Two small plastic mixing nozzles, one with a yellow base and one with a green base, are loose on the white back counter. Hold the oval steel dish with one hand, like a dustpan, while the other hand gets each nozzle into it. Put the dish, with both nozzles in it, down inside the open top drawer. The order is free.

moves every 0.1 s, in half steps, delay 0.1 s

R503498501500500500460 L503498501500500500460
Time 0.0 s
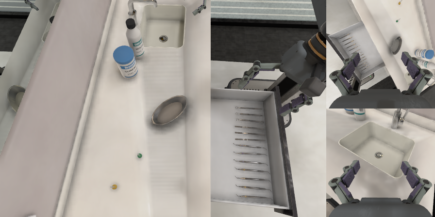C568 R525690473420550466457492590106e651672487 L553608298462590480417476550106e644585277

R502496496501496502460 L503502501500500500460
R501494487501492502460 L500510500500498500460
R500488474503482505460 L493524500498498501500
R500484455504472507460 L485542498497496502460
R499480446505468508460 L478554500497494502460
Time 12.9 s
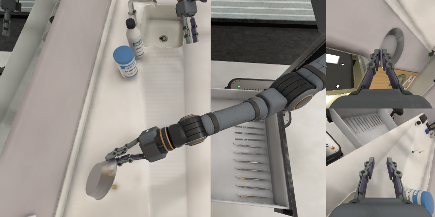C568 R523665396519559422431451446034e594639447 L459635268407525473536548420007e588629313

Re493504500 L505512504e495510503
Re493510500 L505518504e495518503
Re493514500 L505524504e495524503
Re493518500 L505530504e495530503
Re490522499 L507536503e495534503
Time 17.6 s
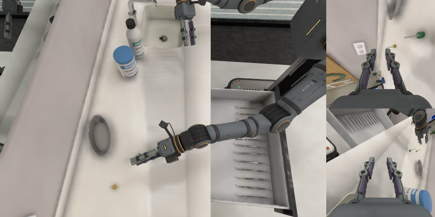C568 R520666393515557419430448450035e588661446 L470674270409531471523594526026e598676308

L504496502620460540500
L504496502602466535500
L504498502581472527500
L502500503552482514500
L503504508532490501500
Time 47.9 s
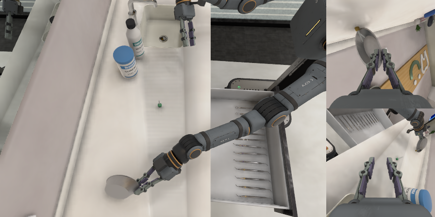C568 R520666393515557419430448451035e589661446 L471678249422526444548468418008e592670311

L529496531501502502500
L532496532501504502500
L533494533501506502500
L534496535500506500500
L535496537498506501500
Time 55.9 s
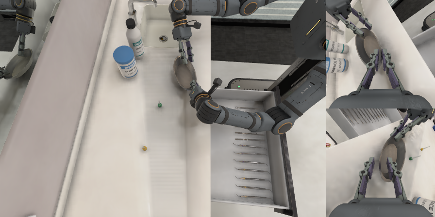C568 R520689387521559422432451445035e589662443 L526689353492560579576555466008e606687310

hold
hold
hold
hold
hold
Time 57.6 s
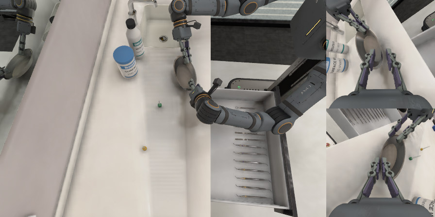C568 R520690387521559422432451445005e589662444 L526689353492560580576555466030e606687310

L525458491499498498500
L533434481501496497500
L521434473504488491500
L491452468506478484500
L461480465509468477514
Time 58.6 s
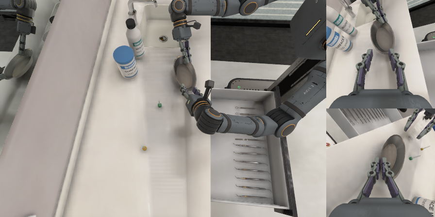C568 R520690387521559422432451445005e589662443 L516679341480557580594534500045e602679306

L434508466509460473500
L434508466507460474500
L435508468507460474500
L434508466507460474500
L434514471507462474500
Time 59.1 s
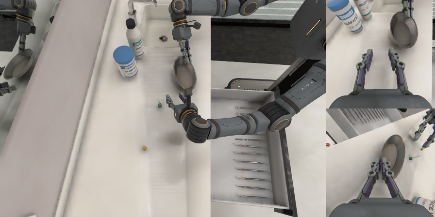C568 R520690387521559422432451445005e589662443 L501681333469557576595513529044e594673311

L434526478507464477500
L444544490504472481500
L459560507502482489500
L476564518501490494500
L487556520
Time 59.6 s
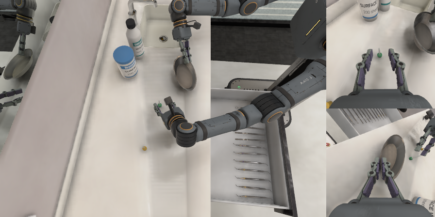C568 R520690387521559422432451445005e589662443 L489691331463558573589499545044e587667316

L496538517
L501520509
L503506505
hold
hold
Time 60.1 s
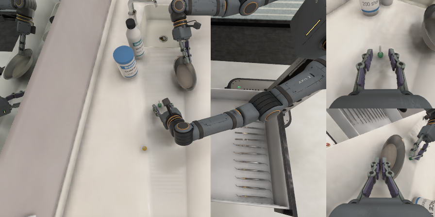C568 R520690387521559422432451445005e589662443 L488697333463558572589499546044e587668318

hold
hold
hold
L505496504
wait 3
L503502505
L503508508498500501500
L501512509
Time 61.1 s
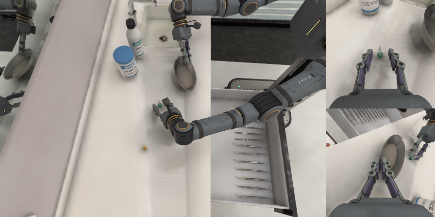C568 R520690387521559422432451445005e589662443 L488698333463558572589499546044e587669318

L499512510
L500508507
hold
hold
L506496501500500500469
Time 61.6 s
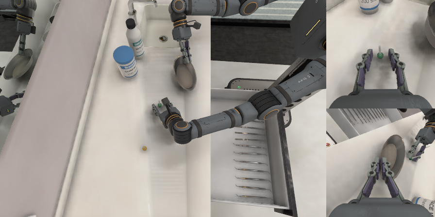C568 R520690387521559422432451445005e589662443 L488700334462559572589500546045e587669319

hold
hold
hold
hold
hold
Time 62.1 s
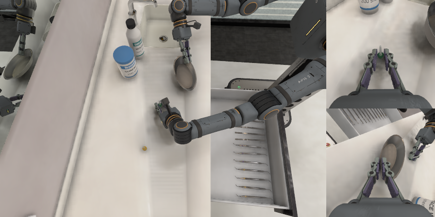C568 R520690387521559422432451445005e589662443 L488700334463559572589500546018e587669319

L504494502
L504482502498500501494
L505468504
L505458504
L505458504
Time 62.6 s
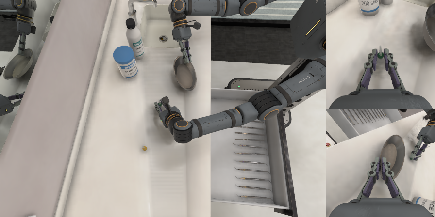C568 R520690387521559422432451445005e589662443 L488696334462559571589500546017e587669319

L504468502
hold
hold
hold
L509484506
L513468513
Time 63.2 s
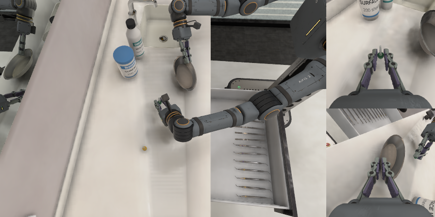C568 R520690387521559422432451445005e589662443 L488692334462559572589500546017e587668318

L521442525500502500500
L530424540502506499500
L544422562502510499500
L557436582503514498500
L569458598503516498500
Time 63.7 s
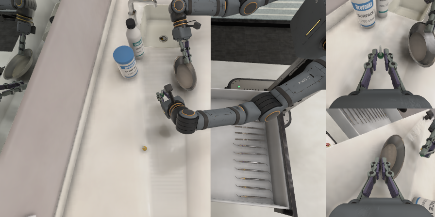C568 R520690387521559422432451445005e589662443 L493680342465559573590500544017e589673318

L574474605503518498500
L577484610502520496500
L576490608502520496500
L573502603502518496500
L565516591503516498500
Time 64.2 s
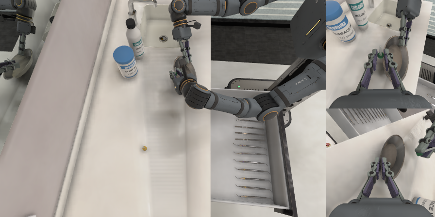C568 R520690387521559422432451445005e589662443 L508675364475559577595498532017e593683324

L545540564503512498500
L525558536
L511566514
L505562504
L504548502
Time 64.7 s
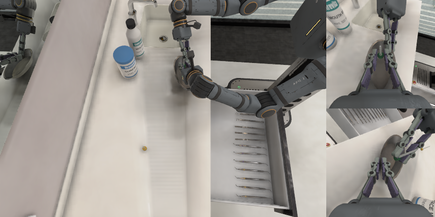C568 R520690387521559422432451445005e589662443 L515685375481558579596497526017e599691327

L504536502
L504520502
hold
hold
hold
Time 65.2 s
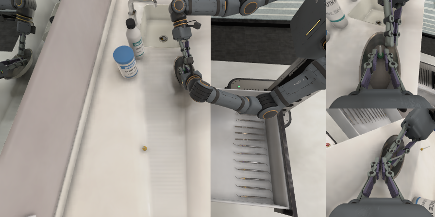C568 R520690387521559422432451445005e589662443 L516691375481558579596497526017e601693328

hold
hold
L501496502
L500496500
L500498500
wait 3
L504498502500500500514
hold
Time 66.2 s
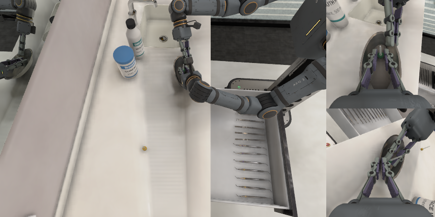C568 R520690387521559422432451445005e589662443 L515692374481558579596497526018e600693328

hold
L501496502
hold
hold
L503490501
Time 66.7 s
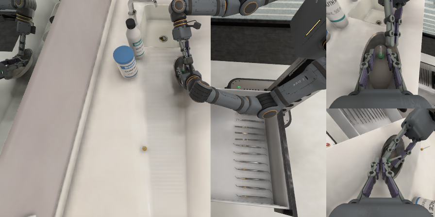C568 R520690387521559422432451445005e589662443 L515691375481558579596496526032e600693328

L504476502
L503452501
L503426501
L497412488498496501500
L489412467498488501500
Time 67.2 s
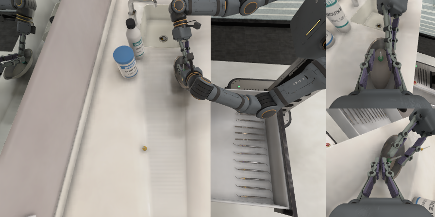C568 R520690387521559422432451445005e589662443 L515681374480558579596497527032e597689327

L476434437498478501513
L465466408500468500500
L457496387500460500500
L452510379498456501500
L452514376498456501500
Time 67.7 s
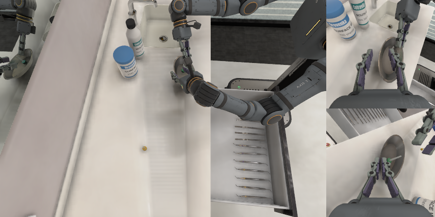C568 R520690387521559422432451445005e589662443 L507674354463558572588497548045e598683315

L452514376498456501500
L452514376498456501500
L452514376497456502500
L452514376497454502500
L454514375496454500500
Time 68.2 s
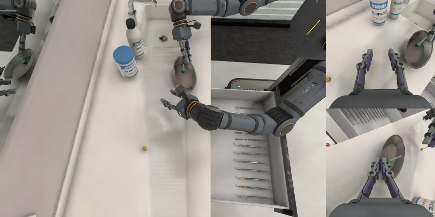C568 R520690387521559422432451445005e589662444 L496677327441559556568498574045e602679305

L454514375497454499500
L454514375498456501500
L454514375497456502500
L454514375497456502500
L455520384496458500500
